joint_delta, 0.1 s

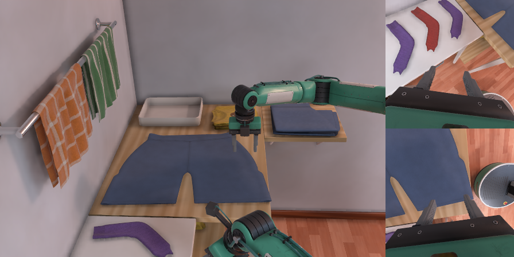R joints 74 39 -66 91 78 -104 130, 641 -235 952, -1 0 -100, -99 -14 1, 63. L joints 83 68 -81 109 83 -57 8, 638 316 997, 50 -34 -80, -57 -82 -1, 63. Torso joints 598. Base. Camera 464 1033 1807, 24 -82 -51, -97 -25 -6

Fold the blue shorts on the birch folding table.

R500439490442476515500496 L488483492476500490484496
